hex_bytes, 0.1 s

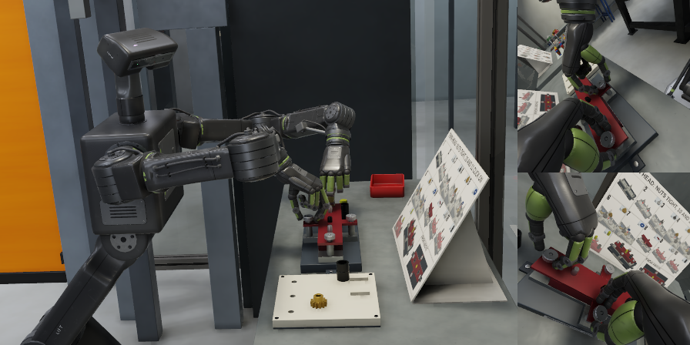R 78 613 1695, 0 100 2, 98 0 -21, 27, tips 15 26 124, 24 68 125, 6 68 125, -10 40 64, -21 39 58. L 143 614 1812, -1 100 1, 25 -1 97, 27, tips 15 -26 124, 23 -68 125, 6 -68 126, -10 -40 65, -21 -39 58. Base. Camera 703, -2 28 96, 100 7 0

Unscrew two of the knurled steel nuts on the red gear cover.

8037FA8007F57FF9C9D137FF8218008007E08008007DF8008008008008008008008018037FA7F67F89D9CF87FF7DF800800820800806821800800800800800800800800800800
